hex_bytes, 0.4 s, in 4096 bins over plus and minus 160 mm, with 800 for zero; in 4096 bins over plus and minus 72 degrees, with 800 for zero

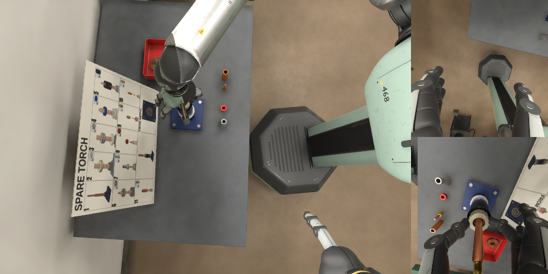R -72 716 209, 0 100 1, -95 1 -32, 32, tips 0 -27 145, 23 78 145, 0 23 146, -23 78 145. L 233 535 -178, 0 100 0, -9 0 100, 126, tips 0 76 145, 23 -74 147, 0 -74 147, -23 -74 147. Base. Camera 880, 0 99 14, 100 0 0

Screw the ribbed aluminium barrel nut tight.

80D7F97EF800800800BAA80073383380080080080091B85A800800800800800800800800800000800800800800800800800800800800800800800800800
